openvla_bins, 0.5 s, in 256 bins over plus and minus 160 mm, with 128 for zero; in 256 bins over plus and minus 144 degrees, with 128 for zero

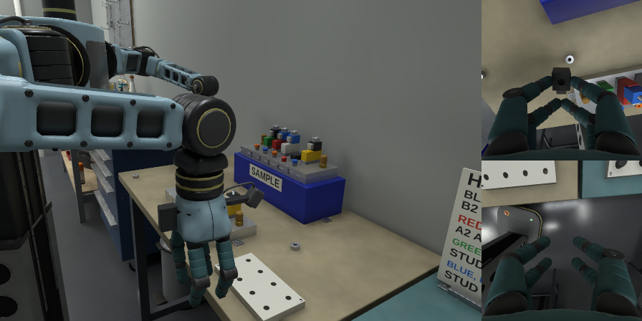R -54 167 455, -2 95 30, 47 28 -84, 32, tips 19 -24 131, 19 24 131, -19 24 131, -19 -24 131. L -118 -27 1119, -2 95 31, 32 30 -90, 21, tips 19 18 131, 19 -19 131, -19 -7 127, -19 6 127. Base. Camera 1288, 2 -95 -30

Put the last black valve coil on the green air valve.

128 128 128 128 128 128 72 128 128 128 128 128 128 128 128 128 128 128 128 118 143 56 128 119 125 14 128 128 128 128 128 128 128 128 128 128 128 128 128 128 128
